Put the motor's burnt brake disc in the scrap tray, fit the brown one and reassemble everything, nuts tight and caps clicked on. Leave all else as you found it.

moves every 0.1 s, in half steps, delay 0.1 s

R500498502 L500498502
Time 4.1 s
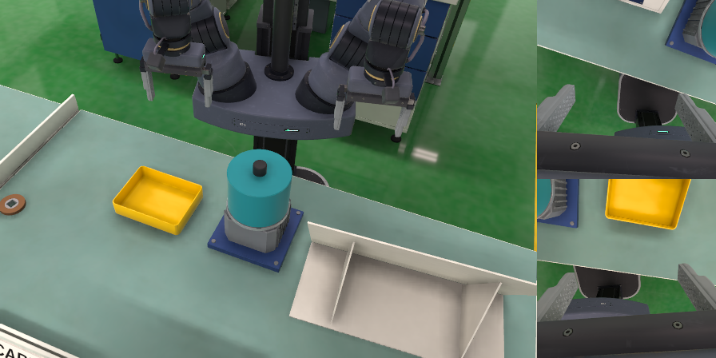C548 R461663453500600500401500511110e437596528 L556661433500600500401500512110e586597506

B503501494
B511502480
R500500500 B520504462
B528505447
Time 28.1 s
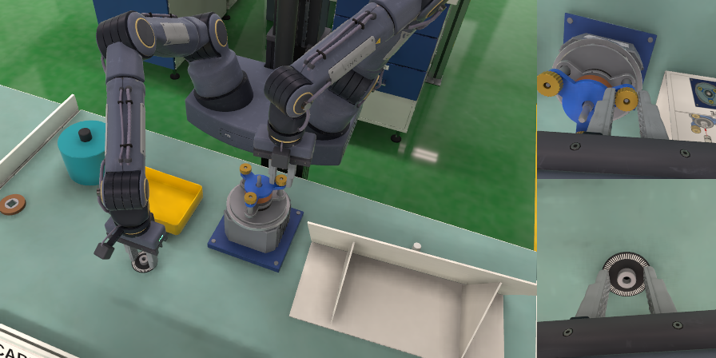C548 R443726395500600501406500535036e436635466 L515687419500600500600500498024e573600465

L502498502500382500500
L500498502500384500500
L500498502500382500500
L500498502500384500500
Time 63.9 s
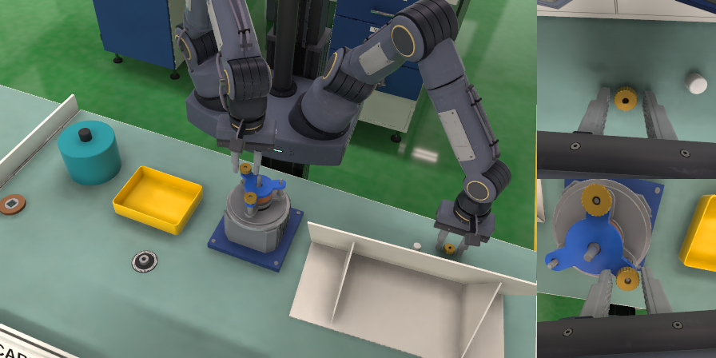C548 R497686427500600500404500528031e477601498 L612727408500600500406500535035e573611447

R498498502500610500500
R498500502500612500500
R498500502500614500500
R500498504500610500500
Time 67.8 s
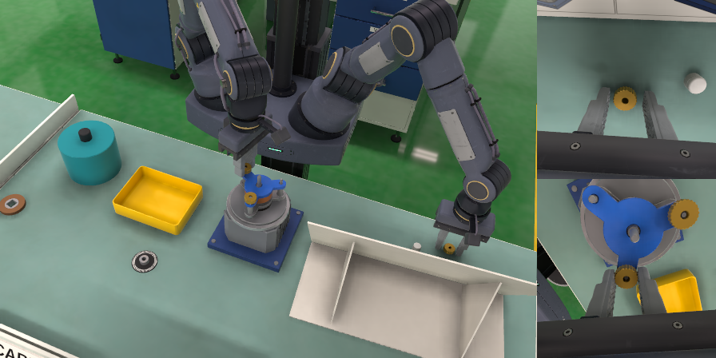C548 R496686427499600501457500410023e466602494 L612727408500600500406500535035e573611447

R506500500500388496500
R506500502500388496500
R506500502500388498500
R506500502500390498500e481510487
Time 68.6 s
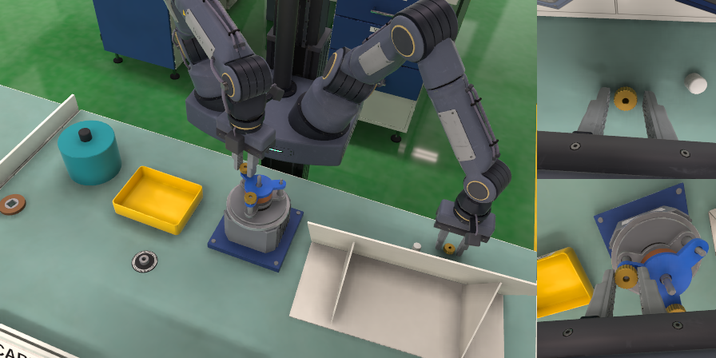C548 R496686426500600500592500461023e454605489 L612727408500600500406500535035e573611447

R504502506500390498500
R504502506500386500500
R502502506502394500500
R502502506502420500500
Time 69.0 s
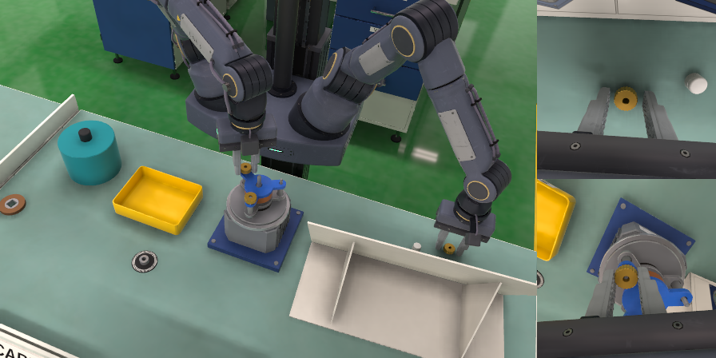C548 R497686426500600499593501538023e449608486 L612727408500600500406500535035e573611447

R502502506502446500500e460532471
R502504506502462500500e437560450
R502504506502464498500e428586437
R502504506502464498500e431610428
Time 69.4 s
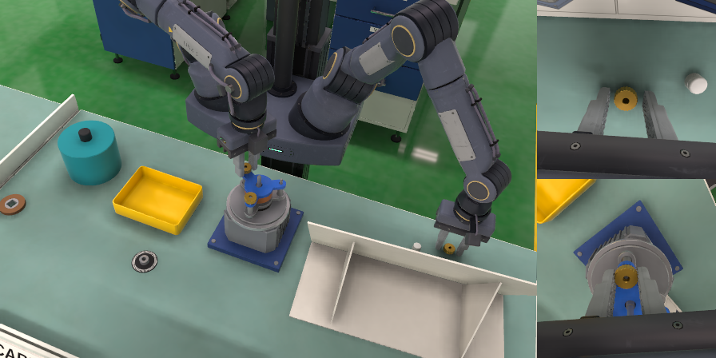C548 R497686426499600500574501567023e438618478 L612727408500600500406500535035e573611447

R502502506502466498510e443638420
R500500504502478498508e464616438
hold
R500500504502532498500e498512494
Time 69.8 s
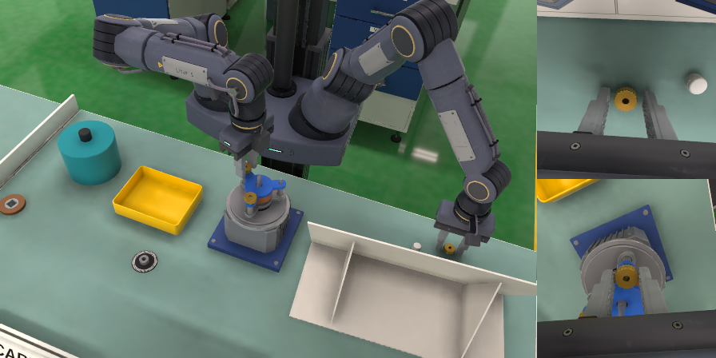C548 R497686426500600500562501579033e431638467 L612727408500600500406500535035e573611447

R498500504502578498500
R498500504500608500500
R500498504500618500500e505476512
R500498504500616500500
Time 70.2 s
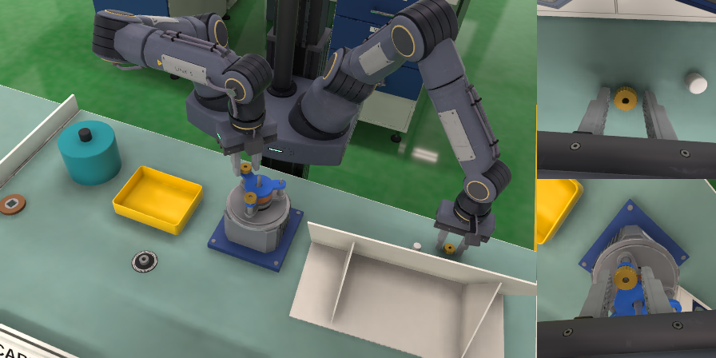C548 R497686427500600500597500522031e431634469 L612727408500600500406500535035e573611447

R498498502500616500500
R498498502500616500500e509474513
R498498502500616500500
R498500502500614500500
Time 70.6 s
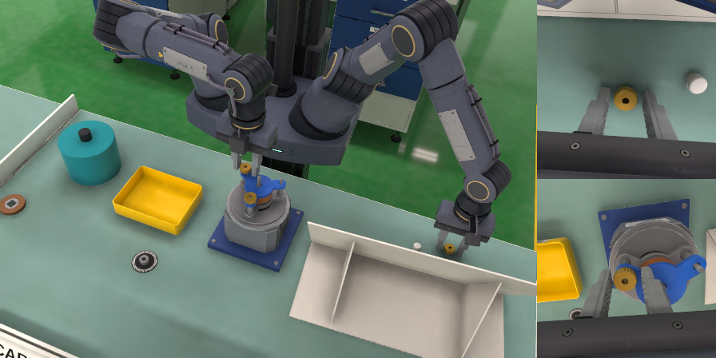C548 R497686427500600500582500442031e433629472 L612727408500600500406500535035e573611447

R498498502500614500500e511474515
R500498502500616500500
R500498502500616500500
R498498504500616500500e515474515
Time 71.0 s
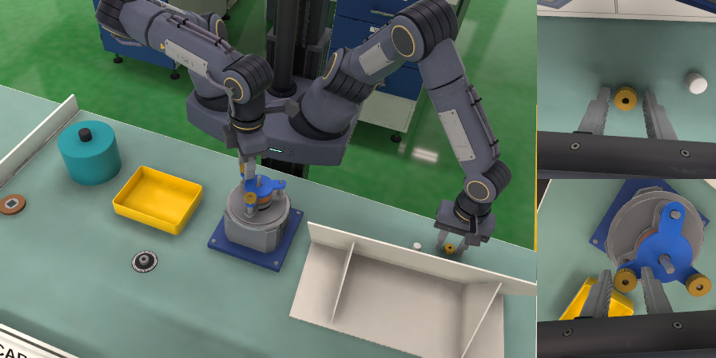C548 R497686427500600500513500401031e436622475 L612727408500600500406500535035e573611447

R498498504500616500500
R498500502500618500500
R500498502500616500500e519478513
R500498502500616500500
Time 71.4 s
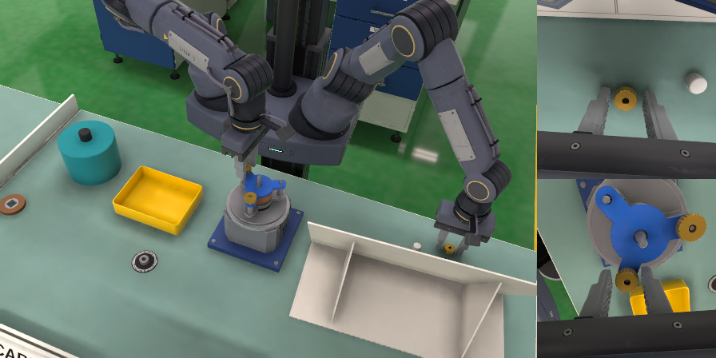C548 R497686427500600500435500424031e439617479 L612727408500600500406500535035e573611447

R498498502500616500500
R498498502500618500500
R498498504500614500500e519484513
R498498502500614500500
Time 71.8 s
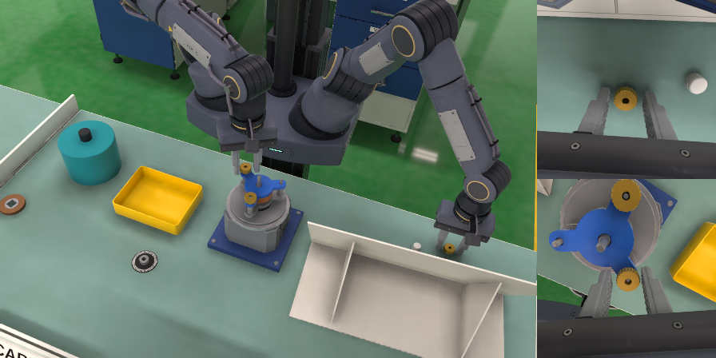C548 R497686427500600500400500499031e443612482 L612727408500600500406500535035e573611447

R498500502500614500500
R500498502500616500500
R500498504500616500500e521484513
R498498504500616500500
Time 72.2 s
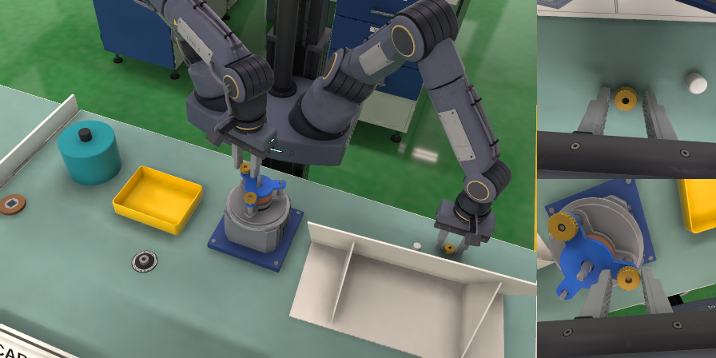C548 R497686427500600500432500573031e448609485 L612727408500600500406500535035e573611447

R498498502500614500500
R498498502500616500500
R498498502500616500500
R498500502498616500500e523490511
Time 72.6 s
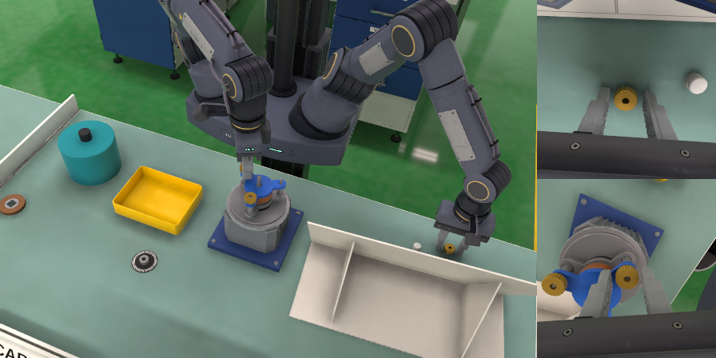C548 R497686427500600501509499600031e454605489 L612727408500600500406500535035e573611447

R500498502498612500500
R500498504500596500500
R498498504500568500500
R498500502500550500500
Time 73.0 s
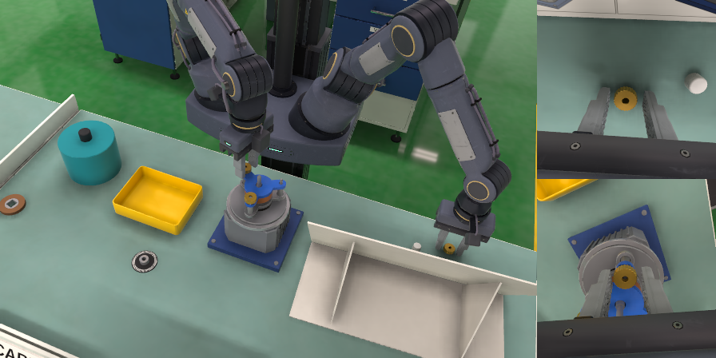C548 R497686427500600500569500572031e458604491 L612727408500600500406500535035e573611447

R498500502500544500500e543488515
R498500502500544500500e580482529
R500496504500534500500e576486529
R500496502
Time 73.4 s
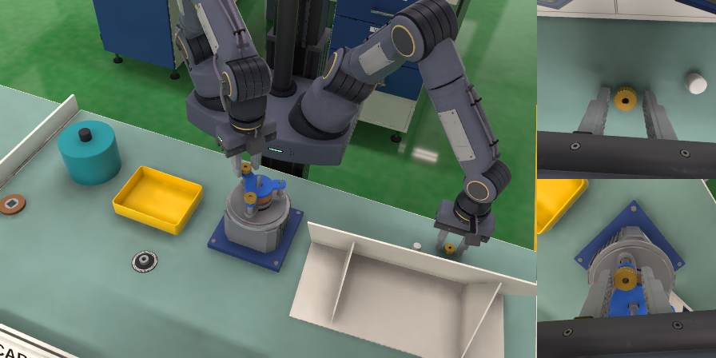C548 R497686427500600500587499548031e470601496 L612727408500600500406500535035e573611447

hold
R496500502500500500469
hold
hold
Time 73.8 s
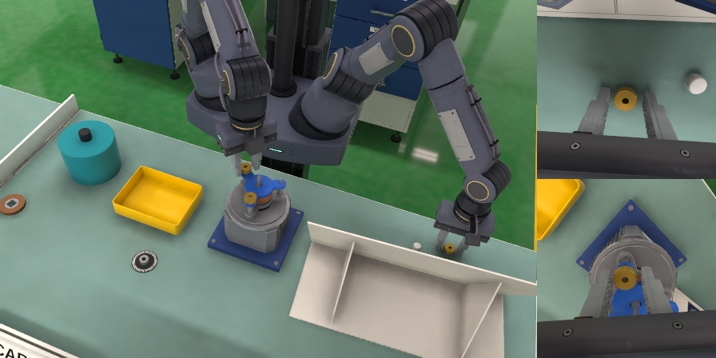C548 R497686427500600501588499547031e471601496 L612727408500600500406500535035e573611447

R500498502
hold
hold
R502498504498454500500e506500502
R502498504498406500500
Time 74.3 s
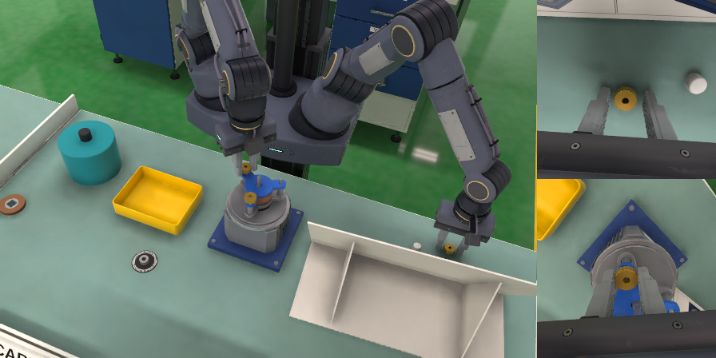C548 R497686427500600500582500557024e471601496 L612727408500600500406500535035e573611447

R502498504500386500500
R500498502500382500500
R500498502500380500500
R500498502500380498500
